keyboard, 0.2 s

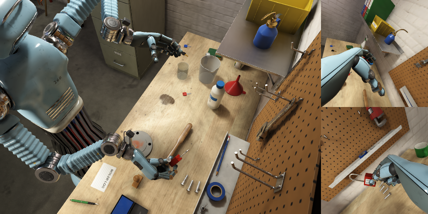R 41 846 272, 81 33 49, 46 18 -87, 0, tips 18 70 126, 16 105 128, 7 69 78, -10 64 58, -22 63 51. L 27 649 654, 53 35 -78, -73 -28 -62, 108, tips 16 -23 126, 25 -155 127, 7 -155 127, -11 -156 122, -28 -156 103. Camera 2012, 0 85 53, 100 0 0

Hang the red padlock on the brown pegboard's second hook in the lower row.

R> d20 r42 s1 i6 l6
